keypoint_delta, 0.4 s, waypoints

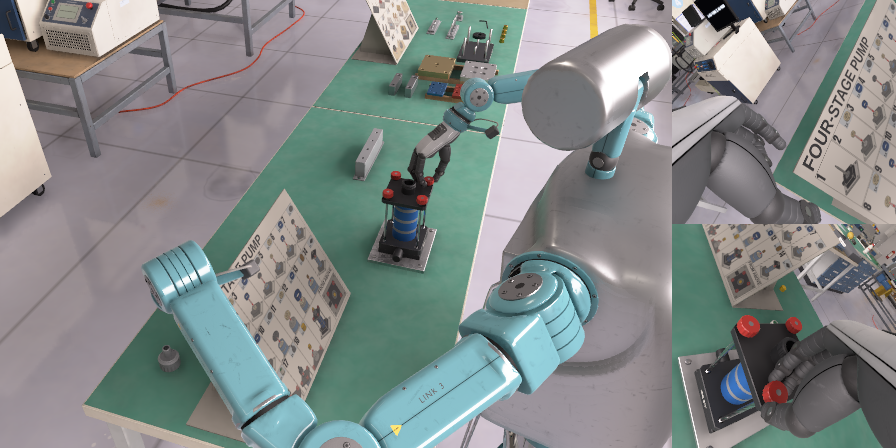R 225 796 1194, 1 100 0, -95 1 -31, 17, tips 15 30 124, 24 63 125, 7 62 124. L -211 675 627, 11 99 8, 61 0 -79, 44, tips 15 -6 124, 15 -87 125, 6 -44 74. Base. Camera 1783, 0 62 79, 100 0 0

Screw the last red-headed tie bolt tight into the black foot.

R501500498486500482514500518t502515495i499491497m500492497 L500500500498500503503500496t500500500i500500500m500500500 B500500500
